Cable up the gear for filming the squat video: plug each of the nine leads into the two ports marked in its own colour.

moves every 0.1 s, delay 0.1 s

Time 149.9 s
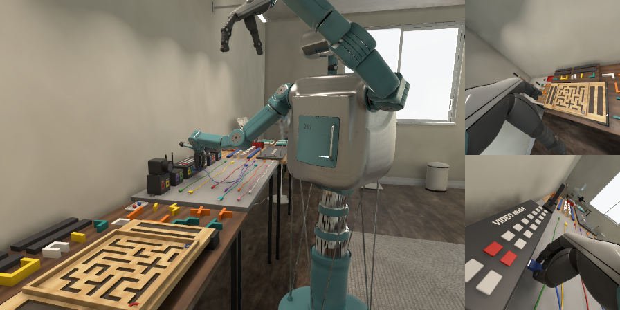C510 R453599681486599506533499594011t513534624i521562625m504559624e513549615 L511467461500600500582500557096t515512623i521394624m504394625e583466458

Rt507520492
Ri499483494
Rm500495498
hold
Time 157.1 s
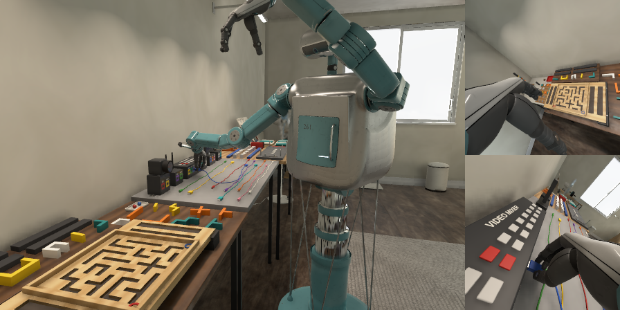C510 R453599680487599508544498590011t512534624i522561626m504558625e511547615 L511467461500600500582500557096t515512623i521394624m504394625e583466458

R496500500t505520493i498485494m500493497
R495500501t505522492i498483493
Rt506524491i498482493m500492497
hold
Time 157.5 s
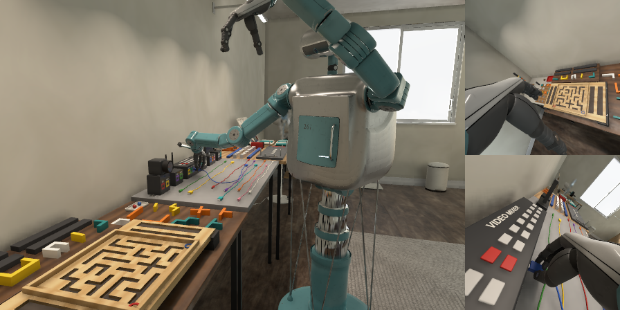C510 R453599681488599508544498590010t511535624i522561626m504559625e510546616 L511467461500600500582500557096t515512623i521394624m504394625e583466458

hold
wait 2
R496499499
R495499498
R494499497
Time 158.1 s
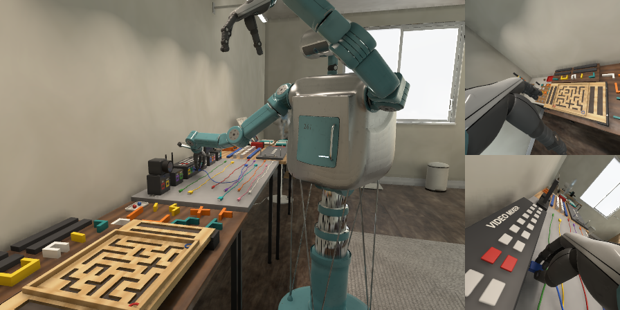C510 R453599680488599508544498590010t511535624i522561626m503559625e510546616 L511467461500600500582500557096t515512623i521394624m504394625e583466458

hold
R493499498
R491499499
R490499499
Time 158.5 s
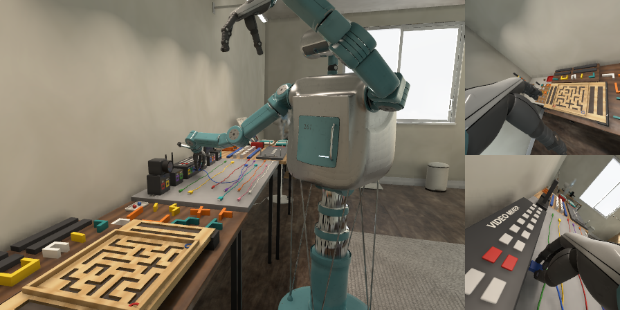C510 R453599680488599509544497590010t511536624i522562626m503559625e510545616 L511467461500600500582500557096t515512623i521394624m504394625e583466458

hold
hold
hold
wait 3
R491500498499498503500
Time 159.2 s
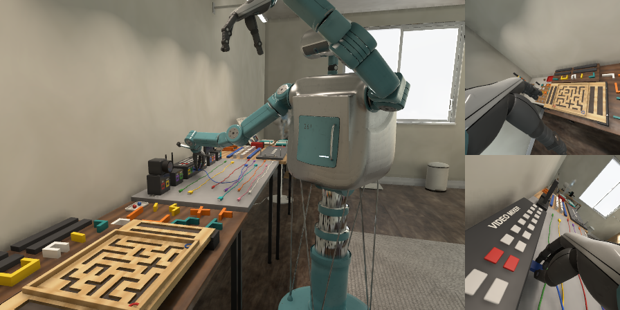C510 R452599680489599509544497590010t511536624i522562627m503560626e509544617 L511467461500600500582500557096t515512623i521394624m504394625e583466458

R491500497498498503500
R491501497497499503500
R491502497497499503500
R491501498499499502500
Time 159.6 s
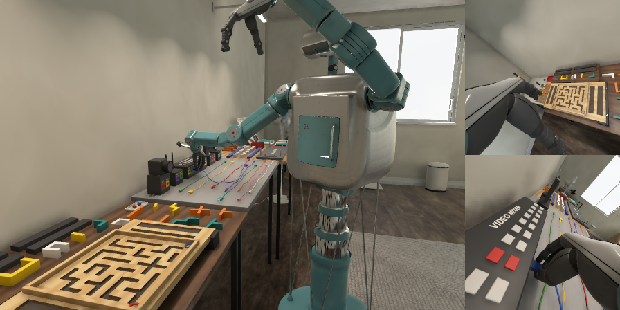C510 R452599680487599506544501590010t512536624i522563627m503560626e509544617 L512467461500600500582500557096t515512623i521394624m504394625e583466458

R491501498501498501500
R490500498502498501500
R490500498502498501500
hold
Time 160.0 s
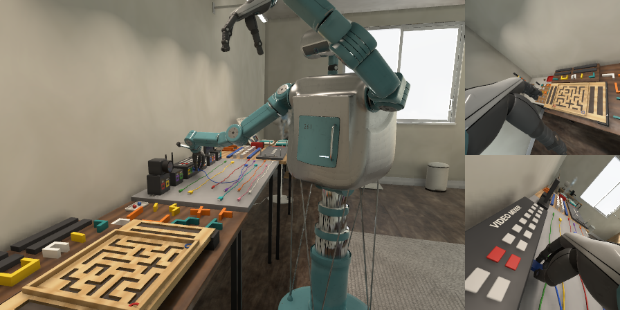C510 R452599680489599508544498590010t512536624i522563627m503560626e509544617 L512467461500600500582500557096t515512623i521394624m504394625e583466458

R491500499501499502500
hold
R491500499500498502500
hold
hold
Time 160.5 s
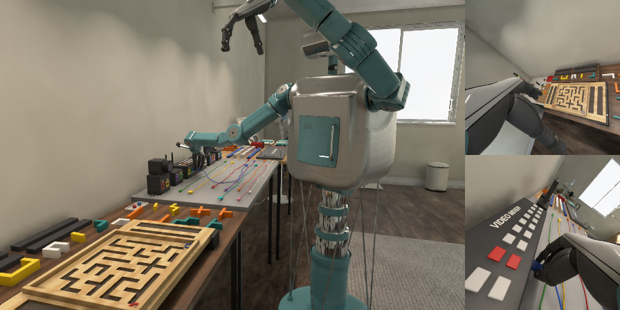C510 R452599680489599509545497589010t512536624i522563627m503560626e509544617 L512467461500600500582500557096t515512623i521394624m504394625e583466458

R490499499499498502500
R489499500
R488500501499498503500
R488500501
R488500501
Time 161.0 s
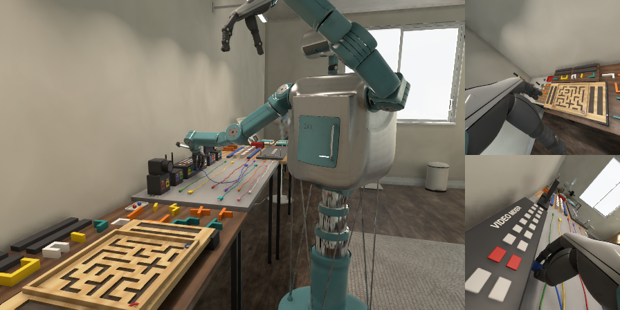C510 R451599680488599507545498590010t512536624i522563627m502560626e509543617 L512467461500600500582500557096t515512623i521394624m504394625e583466458

hold
hold
hold
hold
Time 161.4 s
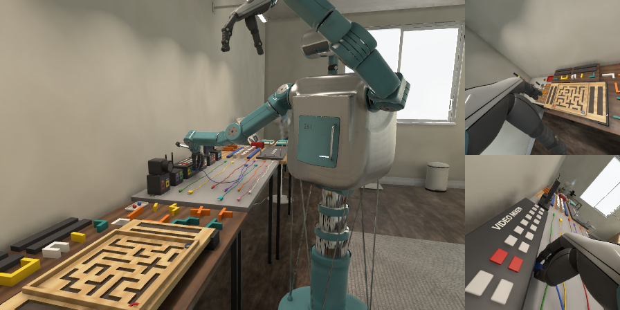C510 R451599680488599508544498590010t512537624i522563627m502560626e508542618 L512467461500600500582500557096t515512623i521394624m504394625e583466458

R490500499
R489500499
hold
R489501499
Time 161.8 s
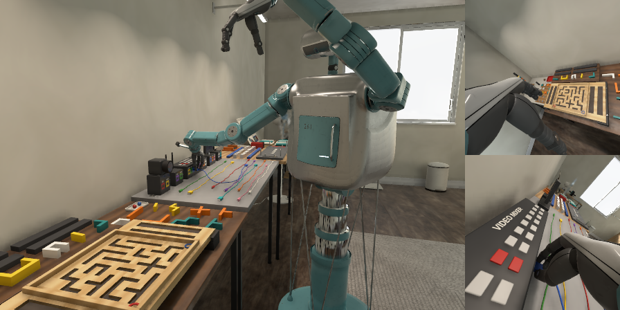C510 R450599680488599508544498590010t511537623i522563627m502561626e508542618 L512467461500600500582500557096t515512623i521394624m504394625e583466458

hold
hold
hold
R494501499t506519493i498481493m502491496
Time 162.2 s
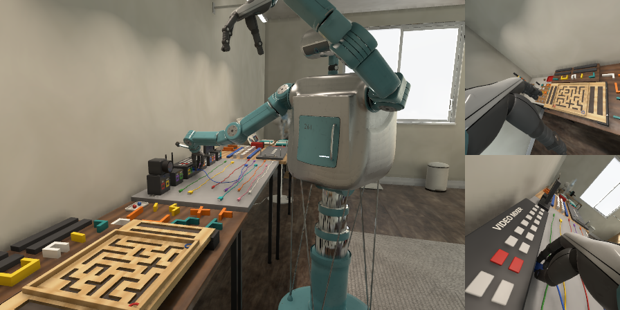C510 R450599680488599508544498590010t511537623i522563627m502561626e508542618 L512467461500600500582500557096t515512623i521394624m504394625e583466458

R499501500t505508497i499490496m502497498
R501502501t504495500i499500498m501504499
R501501501t504491501i500504499m501506500
R501500500t503490501m501507501
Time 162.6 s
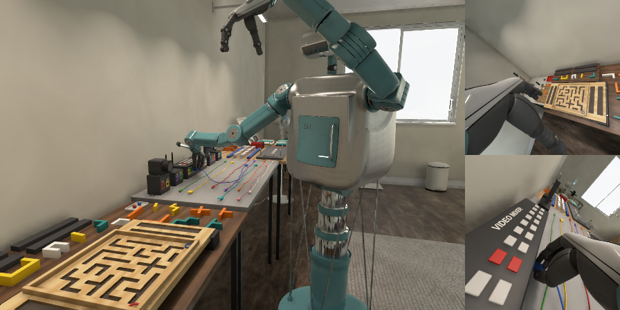C510 R451599680486599507543499590017t514532624i521565625m504563624e509544617 L511467461500600500582500557096t515512623i521394624m504394625e583466458

Rt501493501i500503500m501506502
R501500500t500498500i500501500m500503501
R502498500m500499500
R503495499i500499500
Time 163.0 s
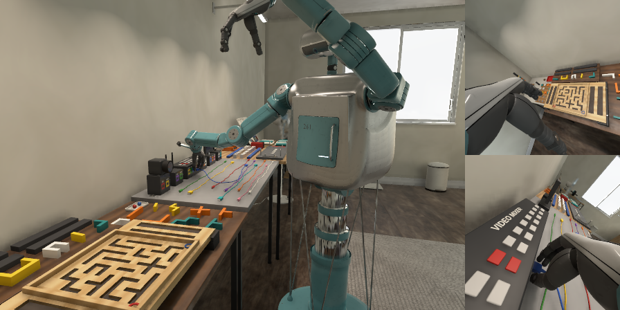C510 R451599681486599507543499590026t515526624i521567625m504568626e510545616 L511467461500600500582500557096t515512623i521394624m504394625e583466458

R505492498
R510487498
R515482496500500501500
R521477494502500503500
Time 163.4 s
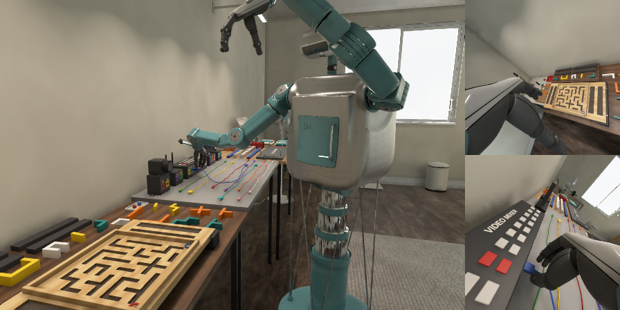C510 R455593680485599507543500590025t515527624i521567625m504567626e513549612 L511467461500600500582500557096t515512623i521394624m504394625e583466458

R527475492503500506500
R532473491504500510500
R536473490506500512500
R539474489507501514500
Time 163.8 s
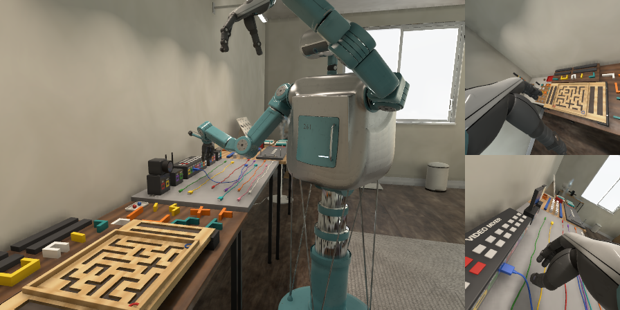C510 R468582676472595513543500590025t515527624i521567625m504567626e524559601 L511467461500600500582500557096t515512623i521394624m504394625e583466458

R538476490507501515500
R534480491506500513500
R528484493505500511500
R520489495504501508500
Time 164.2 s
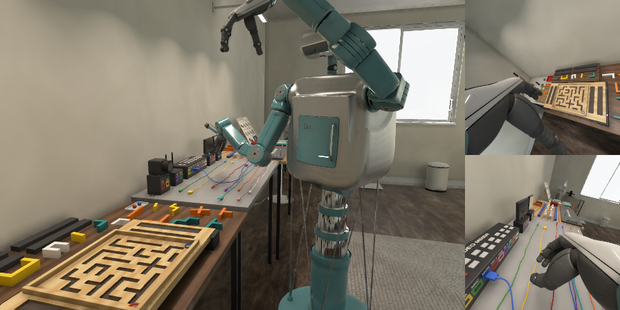C510 R482573672454586521543500590025t515527624i521567625m504567626e537566591 L511467461500600500582500557096t515512623i521394624m504394625e583466458

R512493497502501505500e514505496
R505496498501500502500e508504501
hold
R500500500
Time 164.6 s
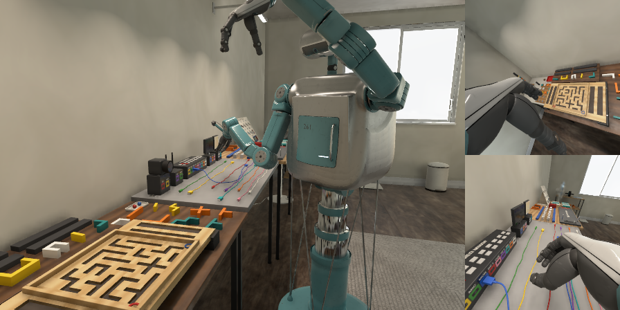C510 R485571671450583523543500590025t515527624i521567625m504567626e541567590 L511467461500600500582500557096t515512623i521394624m504394625e583466458

hold
hold
R500497500e496492493 L501495501e498499502
R500489500e491481487 L501488501e496494505
R500481500e489472484 L501481500e496488507
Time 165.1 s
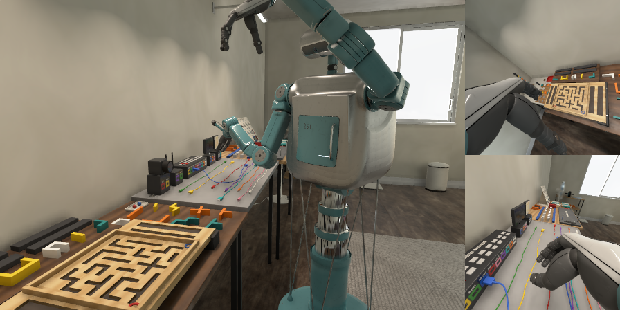C510 R485568671450584523543500590025t515527624i521567625m504567626e539564588 L511465461500600500582500557096t515512623i521394624m504394625e583465459

R500476501e488468486 L501476500e496482509
R500475501e489467488 L500474500e497480510
R500476500e492469490 L499476500e498480509
R500479499e495471492 L499479500e499481507
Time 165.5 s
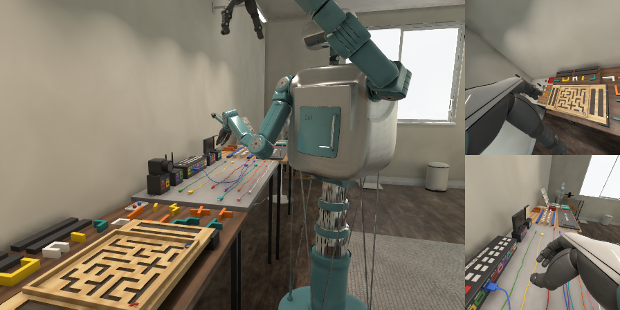C510 R485558672450584523543500590025t515527624i521567625m504567626e535550583 L511454461500600500582500557096t515512623i521394624m504394625e581457463

R500480500e497472493 L500480500e499482505
R500478500e496471493 L500479500e499481506
R500479500e496471493 L500479500e499481506
R500480500e496471493 L499480499e499482505
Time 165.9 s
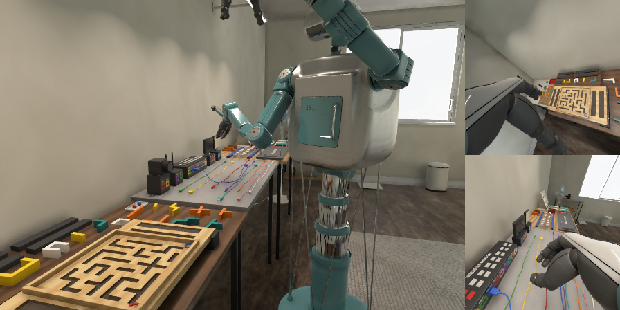C510 R485549672450584523543500590025t515527624i521567625m504567626e533538580 L511445461500600500582500557096t515512623i521394624m504394625e581449465

R500481500e496470492 L499482499e498484505
R500485500e497470492 L499486500e497488503
R500492500e497478492 L499492500e497495502
Re497489495 Le497500502
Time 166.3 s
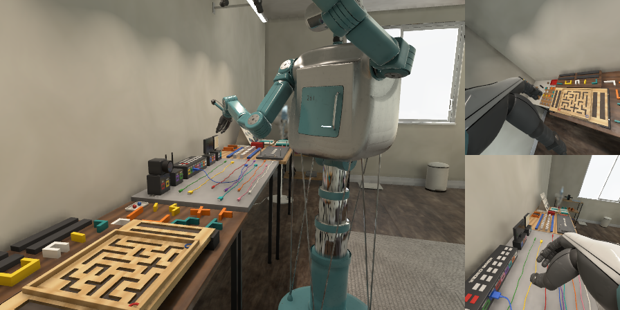C510 R485543672450584523543500590025t515527624i521567625m504567626e531526577 L511439461500600500582500557096t515512623i521394624m504394625e580443467

hold
L500500500
hold
hold
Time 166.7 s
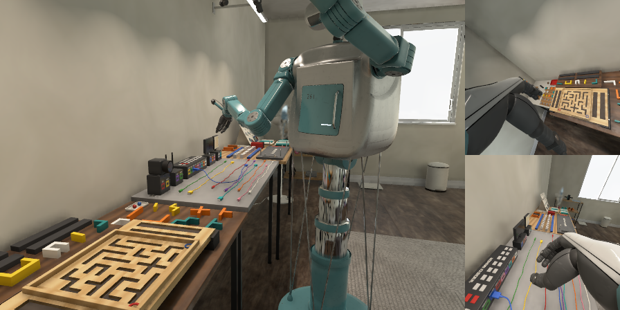C510 R485543672450584523543500590025t515527624i521567625m504567626e531526576 L511439461500600500582500557096t515512623i521394624m504394625e579444467

B497497505
B489489517
B479479532
B470470546
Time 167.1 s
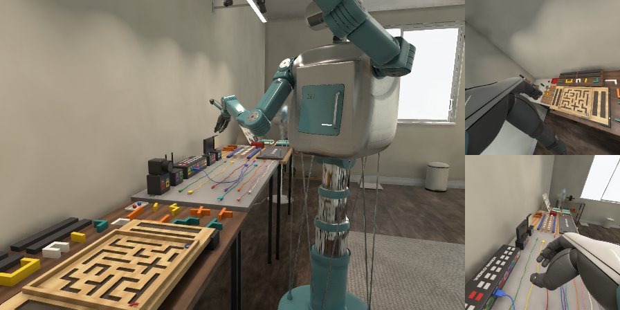C510 R479542671449584520537500593025t515527624i521567625m504567626e531525578 L520439462500600501578499562096t515512623i521394624m504394625e585444472

B464463556
L500499502 B461459561
B461459562
B464462558
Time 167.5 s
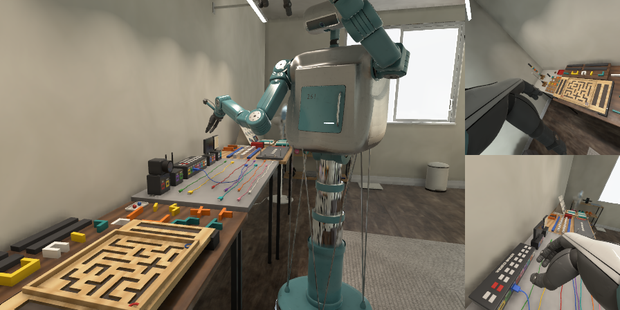C510 R466543670446584511521500598025t515527624i521567625m504567626e532525587 L540439471500600500567500574096t515512623i521394624m504394625e605444493

B469468550
B476476538
B486485523
hold
